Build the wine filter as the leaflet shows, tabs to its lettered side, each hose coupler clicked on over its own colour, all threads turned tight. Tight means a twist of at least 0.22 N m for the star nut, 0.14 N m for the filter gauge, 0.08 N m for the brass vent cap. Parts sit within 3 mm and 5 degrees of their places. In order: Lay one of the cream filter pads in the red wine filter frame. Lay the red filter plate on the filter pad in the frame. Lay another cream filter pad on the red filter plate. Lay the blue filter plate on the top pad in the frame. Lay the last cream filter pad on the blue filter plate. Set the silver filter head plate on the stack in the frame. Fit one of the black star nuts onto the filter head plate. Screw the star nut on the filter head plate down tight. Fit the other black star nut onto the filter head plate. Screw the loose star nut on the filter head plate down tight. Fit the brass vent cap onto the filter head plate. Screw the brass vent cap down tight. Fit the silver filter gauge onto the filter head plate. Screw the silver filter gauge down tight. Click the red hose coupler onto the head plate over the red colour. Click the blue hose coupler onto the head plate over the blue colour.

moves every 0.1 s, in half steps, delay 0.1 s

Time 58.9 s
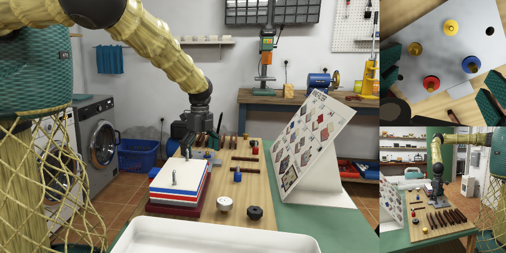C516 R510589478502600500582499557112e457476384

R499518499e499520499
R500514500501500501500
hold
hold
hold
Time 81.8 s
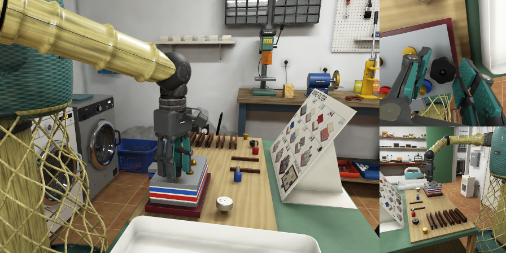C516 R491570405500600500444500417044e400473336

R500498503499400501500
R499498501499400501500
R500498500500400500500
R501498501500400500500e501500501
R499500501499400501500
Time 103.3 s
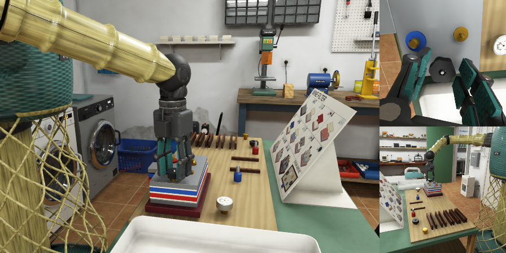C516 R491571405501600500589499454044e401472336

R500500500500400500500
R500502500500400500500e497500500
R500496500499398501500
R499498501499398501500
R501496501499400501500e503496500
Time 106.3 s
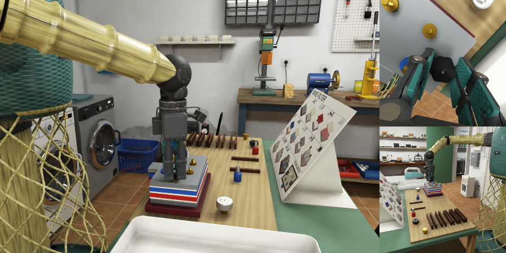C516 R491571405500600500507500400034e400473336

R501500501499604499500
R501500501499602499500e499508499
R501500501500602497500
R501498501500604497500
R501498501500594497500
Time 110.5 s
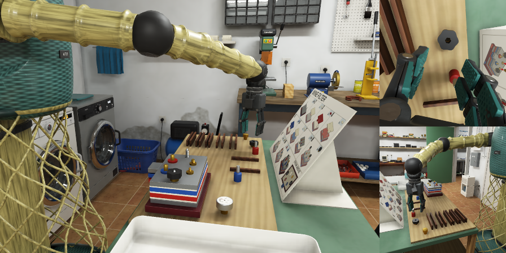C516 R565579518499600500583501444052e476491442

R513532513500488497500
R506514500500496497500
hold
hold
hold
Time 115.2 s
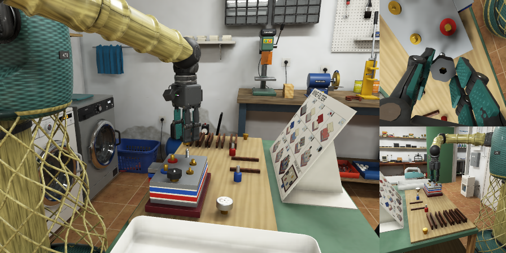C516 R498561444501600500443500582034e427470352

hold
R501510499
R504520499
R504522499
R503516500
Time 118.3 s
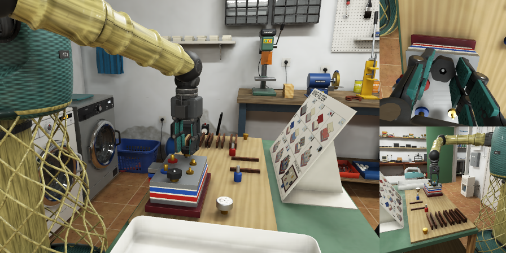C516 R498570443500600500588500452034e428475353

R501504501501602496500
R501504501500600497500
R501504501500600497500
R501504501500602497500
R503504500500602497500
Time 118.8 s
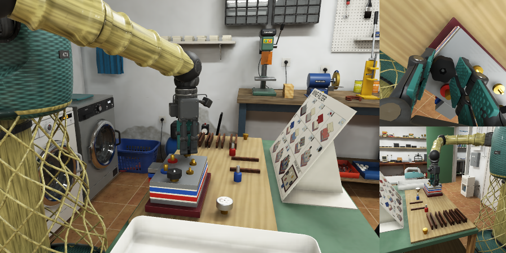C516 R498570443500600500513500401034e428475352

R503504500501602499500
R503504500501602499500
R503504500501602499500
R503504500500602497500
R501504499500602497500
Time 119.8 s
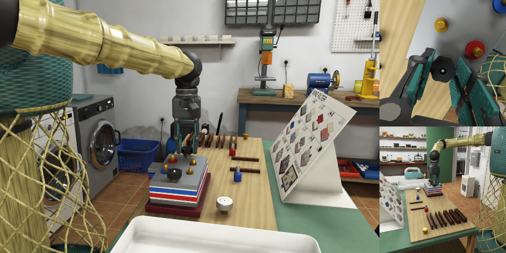C516 R498570444500600500401500515034e426485351

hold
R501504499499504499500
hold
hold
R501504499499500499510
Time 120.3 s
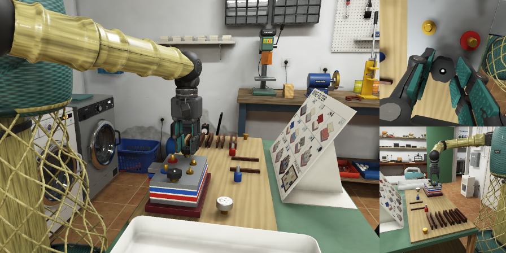C516 R498570444500600500406500533034e424489351

hold
hold
hold
R499498501500490500500
R499498501500454500500
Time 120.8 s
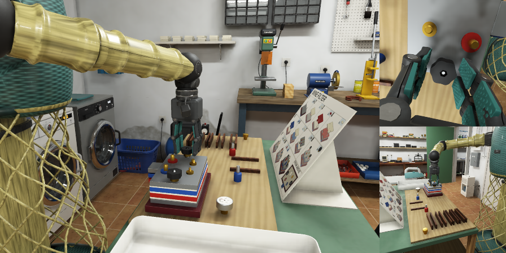C516 R499571443500600500406500533044e424489351

R500498503500418500500
R501498501499402501500e504490501
R499500501499400501500
R499500501499400501500
R499498501499398501500e503488500
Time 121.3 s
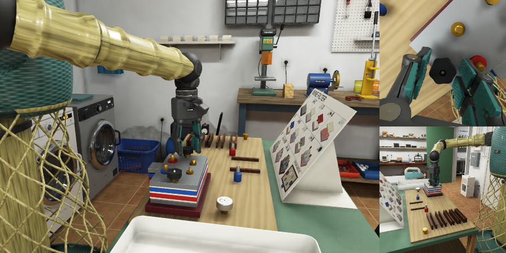C516 R498570443500600500410500456044e425487351

R499500501499398501500
R501498501500400500500e500494500
R501498501500400500500
R499500501499400501500
R499500501499400501500e503490500
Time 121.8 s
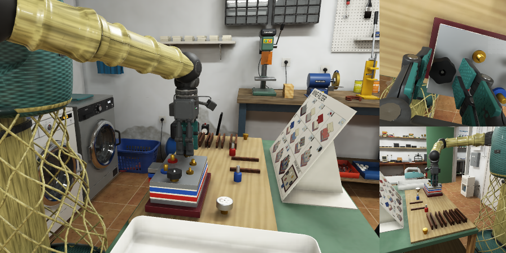C516 R498570443501600500484500401044e426483351

R501500501499400501500
R500498500499400501500e503496503
R500496500499400501500
R499502501499400501500
R500502503499400501500e503490500
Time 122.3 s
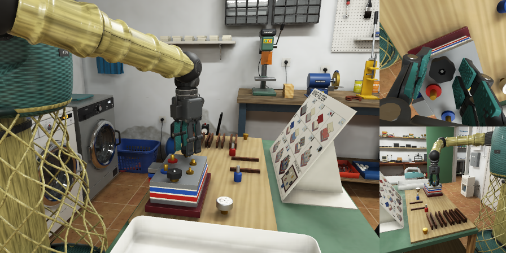C516 R498570443500600500571499429044e427481352

R500498500499398501500
R500498500499398501500e501494501
R500498500499400501500
R499502501499400501500e503496503
R500500503500400503500
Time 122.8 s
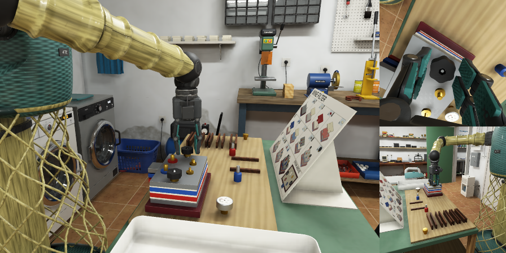C516 R498570443501600500600499507044e427478352

R499498501500400503500
R500498500500400500500e500492500
R500498500500400500500
R499500501499400501500
R501500501499400501500e503496503
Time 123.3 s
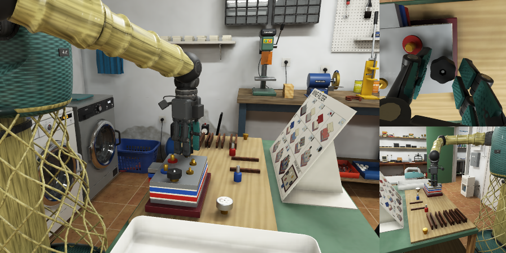C516 R498570443500600500553499585044e428476352

R500500503499398501500
R499500501500422500481
R500500500500462500500
hold
hold
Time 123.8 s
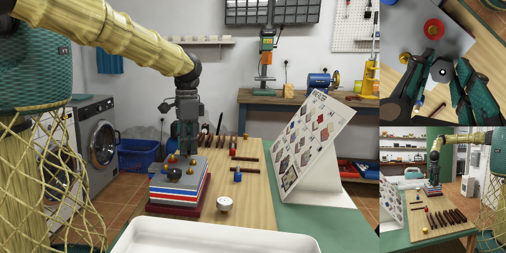C516 R498570443500600500481500598034e428474353

R501498501499524499500
R501498501499564499500e500510500
R501498501501592499500
R500498500501600499500
R501498501500602497500e497506497
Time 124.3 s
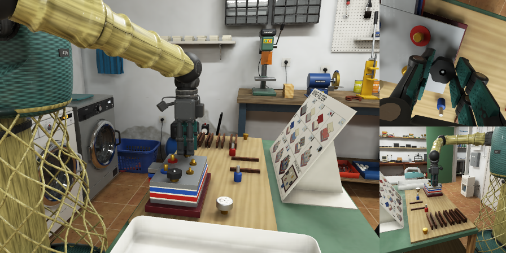C516 R498570443500600500531500595034e428475352

R501498501500602497500
R501498501501602499500
R501498501501602499500e494510497
R501498501501600496500
R501498501501600496500
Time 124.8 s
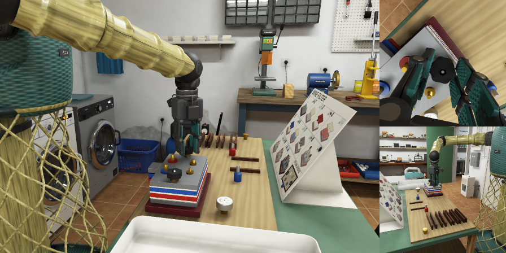C516 R498570443499600500595501530034e428477352

R501498501501600496500e494514494
R501498501501602496500
R500498500501602496500
R501498501500600494500e494510497
R501498501499600496500
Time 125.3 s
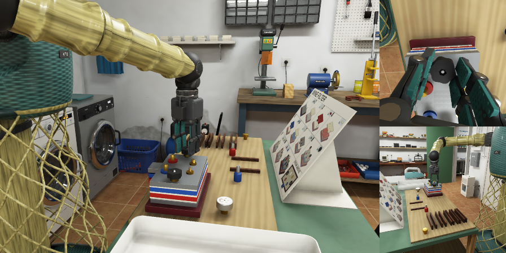C516 R498570443499600501580501440034e427480352

R501498501499600496500
R501498501500600497500e497514500
R501498501500602497500
R500498500500602497500
R500498500500600497500e497512500
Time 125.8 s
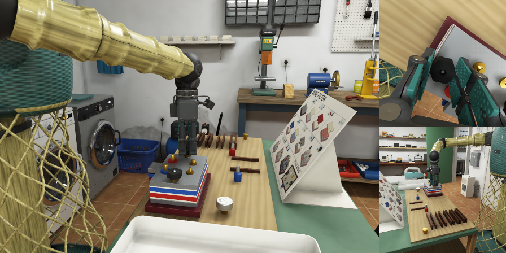C516 R498571443500600501498501400034e426483351

R501498501500600497500
R501498501500600497500
R501498501500600497500e499514501
R500498500500600497500
R501498499500600497500
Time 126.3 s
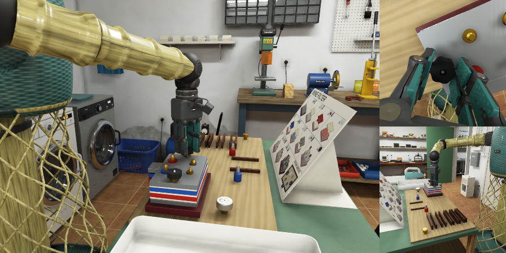C516 R498571444500600500424500436034e425486351

R501498499500602497500e496512499
R501498499500602497500
R501498499500596497500
R500498500499562496500
R500498500499524496500
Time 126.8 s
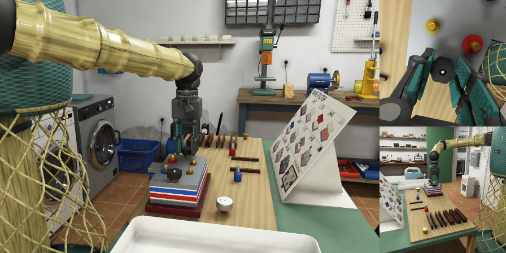C516 R498571444499600500404499529034e425488351

hold
hold
R501498499499498499510
hold
hold
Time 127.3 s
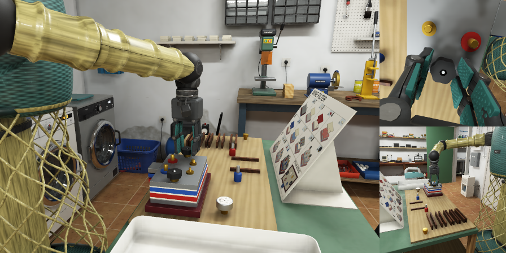C516 R499570443499600500406499533044e425488351

hold
R499500501499496499500
R499500501500462500500e497500497
R500500503500422500500
R500500503499404501500e501492499
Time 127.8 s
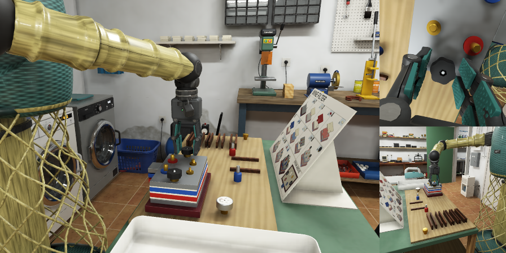C516 R498571443500600500401500514044e424488351

R499500501499400501500
R499500501499400501500
R500498500499400501500e501488499
R499500501499400501500
R500500503499398501500e503496503
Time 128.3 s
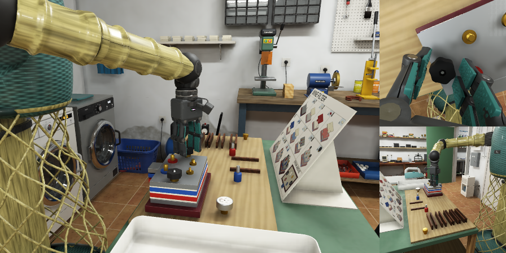C516 R498571443500600500430500428044e425485351

R501496501500398500500
R500500500500400500500
R499500501499400501500e504488501
R499498501499400501500
R501498501499400501500e503496503
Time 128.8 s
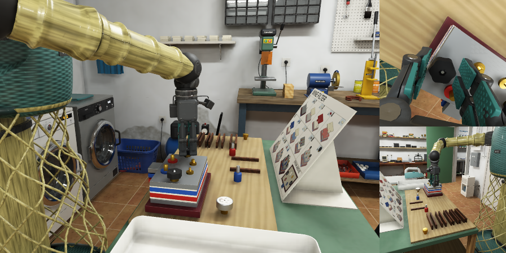C516 R498571444501600500518500402044e426482351

R500498500499400501500
R499502501499400501500
R500500500499400501500e501490499
R501498501499400501500
R499500501499400501500
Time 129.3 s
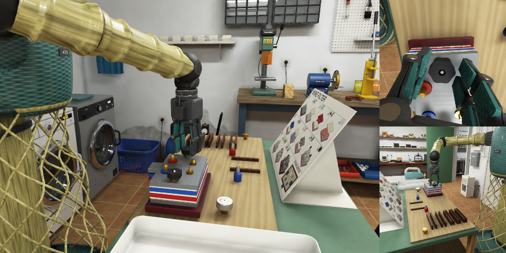C516 R498571443501600500590499457044e427480352

R500496500499398501500e501494501
R499500501499398501500
R499502501499400501500
R501500501499400501500e503492503
R501498501499400501500
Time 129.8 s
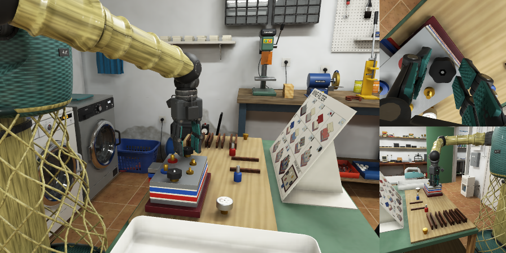C516 R498571443501600500587500549044e428477352

R499500501499400501500
R497502500499400501500e501494499
R500498500499400501500
R500498500499400501500e501496501
R501494501499414501481
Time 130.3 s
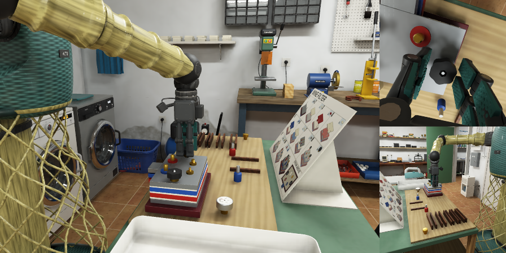C516 R498571443501600500512500599044e428475353

R500500503500454500500
R500500503500486500500
hold
R499500501500516500500
R499500501500556500500
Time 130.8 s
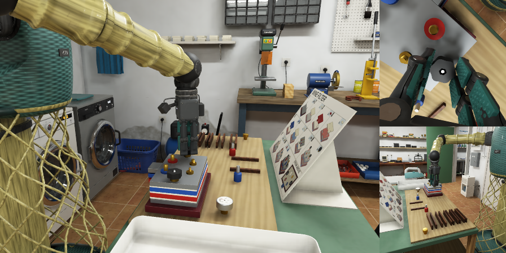C516 R498570443501600500483500598034e428474353

R499500501501588499500
R499500501501600499500
R499500501501600499500
R499500501503600500500
R500500503503600497500e490528493
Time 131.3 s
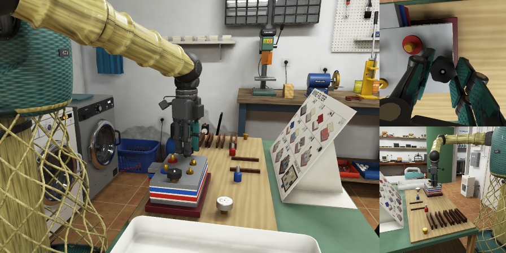C516 R498570443500600499561501579034e429474353

R500500503503602497500
R499500501503602497500
R500500503503600497500e494514497
R501500501501600496500
R501500501501600496500
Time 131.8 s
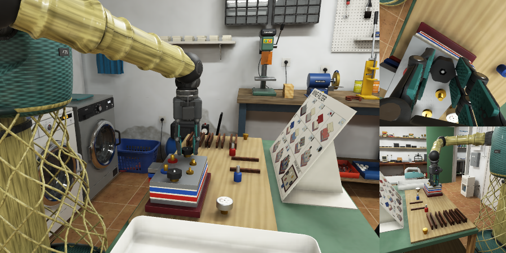C516 R498571443499600499600501497034e428478352

R501500501501600496500e494514497
R501500501501600496500
R501500501500602494500
R501500501499602496500e496510496
R501500501500600497500
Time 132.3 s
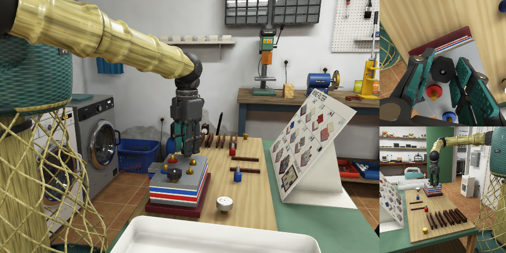C516 R498571443500600500555501417034e427481352

R501500501500600497500e497516500
R501500501500600497500
R501500501500602497500
R503500500500602497500e499514501
R503500500500600497500
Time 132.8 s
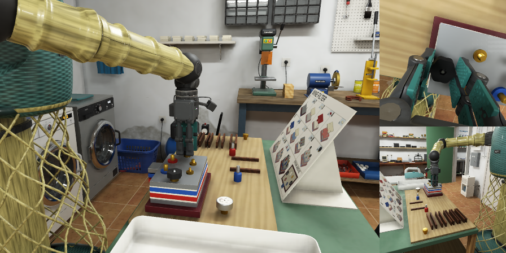C516 R498571444500600500465500407034e426483351

R503500500500600497500
R503500500500600497500e497514500
R501500499500600497500
R501500499500602497500
R501500499500602497500
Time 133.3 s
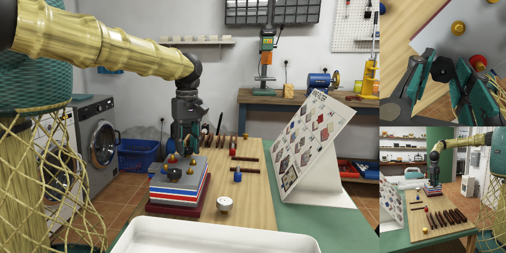C516 R498571444499600500404499474034e425487351

R501500499500600497500e493514496
R501500499500570497500
R501500499499530496500
hold
hold
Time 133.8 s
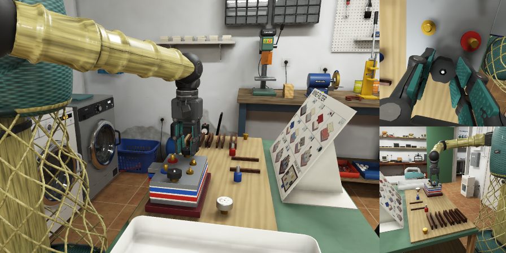C516 R498571444499600500406499533034e425489351

R501500499500500497510
hold
hold
hold
R499498501499498499500
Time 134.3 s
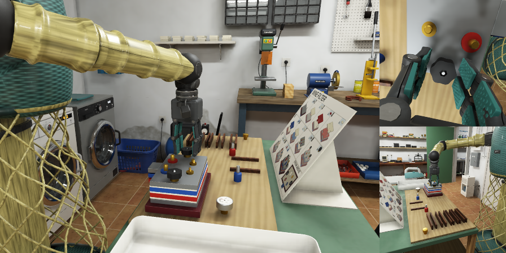C516 R498571443500600501406500534044e424489351

R499498501499470499500
R499500501499428501500e501492499
R501500501499406501500
R501500501499400501500e503490500
R499498501499400501500
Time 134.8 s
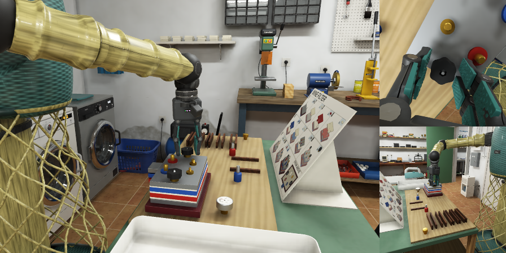C516 R499571443501600500402501481044e425487351

R499498501499398501500e501492501
R499500501499398501500
R499502501499400501500
R501500501499400501500e503490500
R501498501499400501500
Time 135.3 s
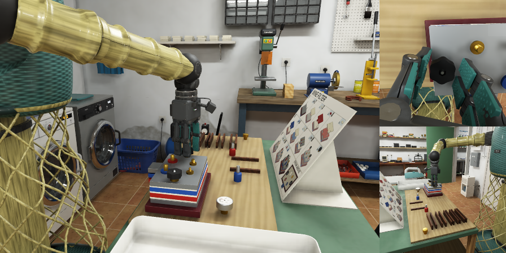C516 R498571443500600500459500409044e426484351

R499500501499400501500
R499498501500400500500e501494501
R500498500499400501500
R500500500499400501500
R501498501499400501500e503494503
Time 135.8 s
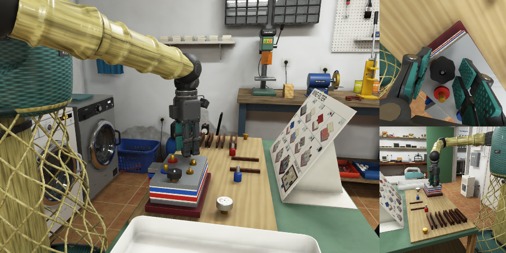C516 R498571443501600499550499413044e426482352

R499500501499400501500
R499500501500400503500
R500500500499400501500e501488499
R500498500499398501500
R499498501499400501500e501496501
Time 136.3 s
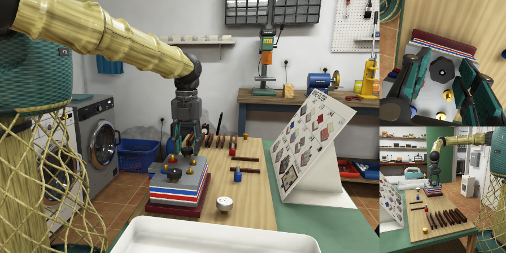C516 R498571443501600500599499490044e427479352

R501498501499400501500
R499502501499400501500
R500500503499400501500e503492500
R500498500500400503500
R500498500500398503500
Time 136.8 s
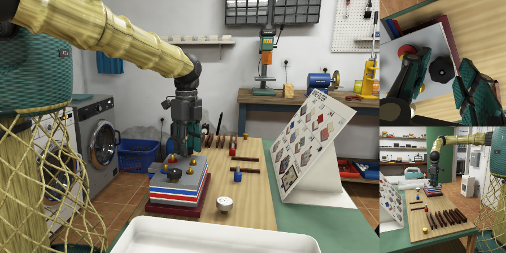C516 R498571444501600500566500575044e428476353

R500496500500400500500
R500500503499400501500
R500500503499408501481e503500500
R500500503500446500500
R499500499500482500500
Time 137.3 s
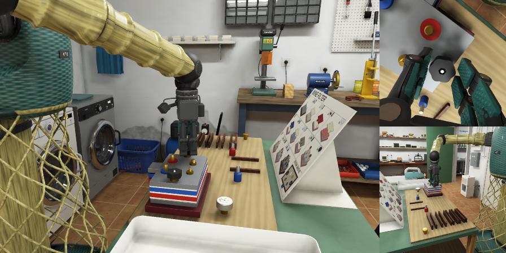C516 R499571443500600500485500599035e429474353

hold
R499502501500510500500
R499502501500548500500
R499502501500584500500
R499502501501598499500
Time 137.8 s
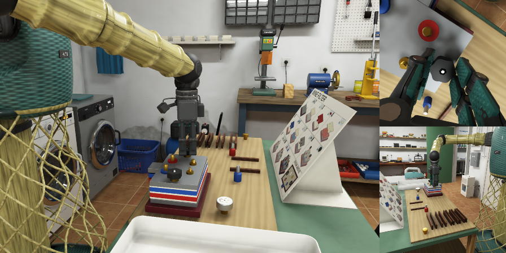C516 R499571443500600500505500600034e428474353

R499502501501602499500
R499502501501602499500
R499502501501602499500
R500502503501602499500
R500502503503602497500
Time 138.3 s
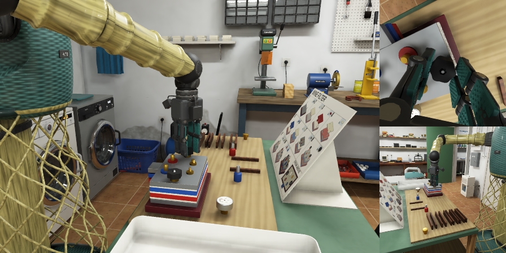C516 R498571443500600499584501555034e429474353

R500502503501602496500
R500500503501602496500
R500500503501600496500
R501500501501600496500
R501500501501602496500
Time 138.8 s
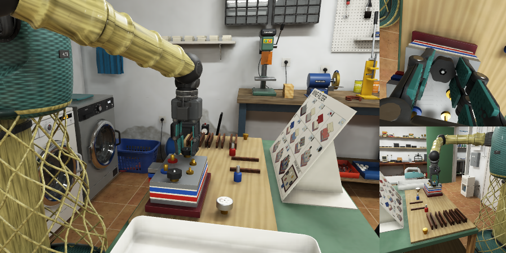C516 R498571443499600500593500464034e429474353

R501500501500602497500
R501500501500600497500
R501500501500600497500
R501500501500602497500
R501500501500602497500
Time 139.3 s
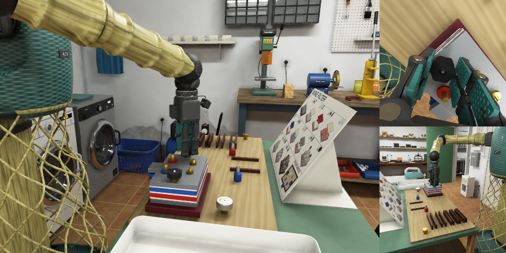C516 R498571443499600500525500403034e428474353

R503500500500600497500
R503500500500600497500
R503500500500600497500
R503500500500600497500
R503500500500602497500
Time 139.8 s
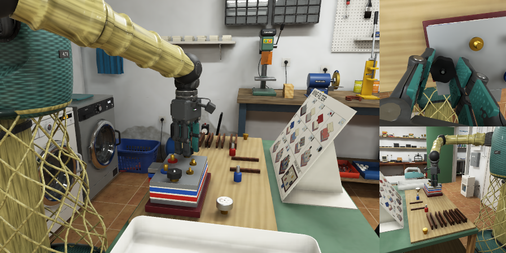C516 R498571443500600500436500423034e428475353

R501500499500602497500
R501500499500600497500
R501500499500600497500
R501500499501600496500
R501500499500578497500e464614482
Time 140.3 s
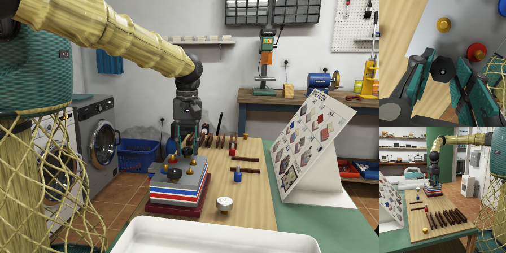C516 R498571443499600500400499498034e429475353

R501500499500538497500
R500500497500518497500
hold
hold
R501500499499500499510
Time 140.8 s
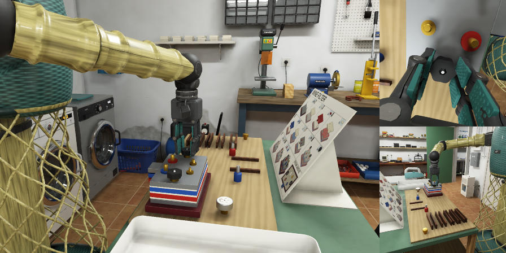C516 R498571444500600500406500533034e424489351

hold
R500500500
hold
R500498503500476500500
R500498503500436500500
